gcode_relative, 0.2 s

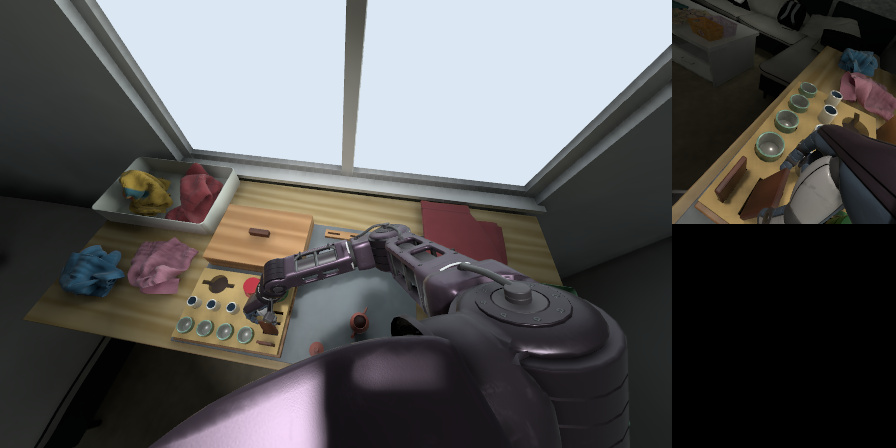R 285 124 840, -41 -2 -91, 42 88 -21, 26, tips 12 11 105, 12 63 105, 5 37 53, -8 36 47, -18 35 43. Base. Head -21 57. Camera 116 -26 1511, 50 -19 -84, -35 -94 0

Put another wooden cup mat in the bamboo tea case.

G91 G1 X-3.7 Y3.1 Z0.6 A-2.5 B-4.3 C0.1 S11.0
